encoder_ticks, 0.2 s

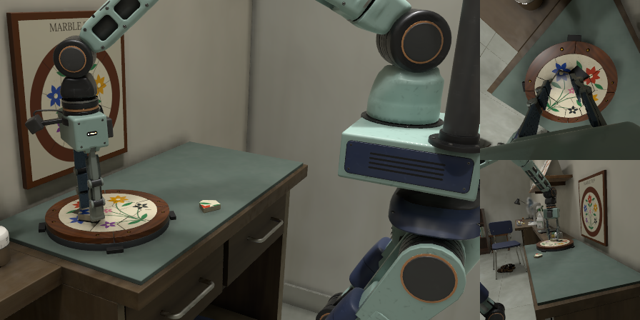R joints -27 56 4 77 -7 49 -26, 539 286 67, -2 -4 -100, 87 -49 0, 49. Torso joints 368. Base. Camera -116 1009 468, 41 -86 -31, -90 -44 4
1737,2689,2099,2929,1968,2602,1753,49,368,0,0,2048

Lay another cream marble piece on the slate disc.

1736,2696,2098,2928,1968,2597,1753,43,368,0,0,2048
